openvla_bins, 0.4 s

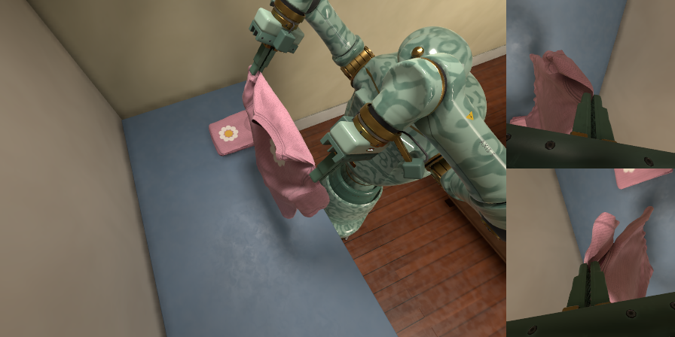R 8 -244 585, -47 58 66, 80 -5 60, 3. L 126 12 458, -47 58 67, -79 6 -61, 2. Base. Camera 971, -2 -46 -89

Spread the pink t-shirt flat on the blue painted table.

128 128 128 128 128 128 12 128 128 128 128 128 128 9 128 128 128
